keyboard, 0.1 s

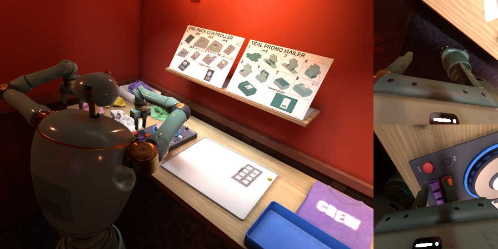R -191 716 1190, 0 100 0, 72 0 69, 38. L -577 627 1221, 0 100 0, 92 0 -40, 110. Base. Camera 826, 5 49 87, 99 -11 0

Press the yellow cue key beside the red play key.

B 6 -19 2.4
